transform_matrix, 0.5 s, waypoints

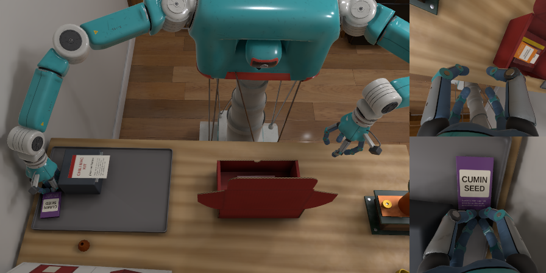R 503 -645 837, 20 0 -98, -57 -81 -12, 11, tips 0 -12 123, 12 0 123, 0 12 123, -11 0 123. L 405 212 968, 11 -22 -97, 90 -39 19, 45, tips 0 29 123, 29 0 123, 0 -29 123, -29 0 123. Base. Camera 944 -151 1899, -51 -2 -86, -3 100 0
right matrix: 0.793 -0.574 0.202 0.503 -0.586 -0.810 0.001 -0.645 0.163 -0.119 -0.979 0.837; gripper: 0.011; thumb: 0.000 -0.012 0.123; index: 0.012 0.000 0.123; middle: 0.000 0.012 0.123; ring: -0.011 0.000 0.123
left matrix: 0.422 0.900 0.107 0.405 0.894 -0.392 -0.218 0.212 -0.154 0.188 -0.970 0.968; gripper: 0.045; thumb: 0.000 0.029 0.123; index: 0.029 0.000 0.123; middle: 0.000 -0.029 0.123; ring: -0.029 0.000 0.123
base: 0.000 0.000 0.000

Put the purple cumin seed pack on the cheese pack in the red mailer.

right matrix: 0.840 -0.506 0.194 0.527 -0.523 -0.851 0.046 -0.637 0.142 -0.140 -0.980 0.834; gripper: 0.013; thumb: 0.000 -0.012 0.122; index: 0.013 0.000 0.123; middle: 0.000 0.013 0.124; ring: -0.016 0.000 0.125
left matrix: 0.421 0.901 0.106 0.405 0.894 -0.393 -0.217 0.212 -0.154 0.187 -0.970 0.968; thumb: 0.000 0.029 0.124; index: 0.030 0.000 0.123; middle: 0.000 -0.030 0.123
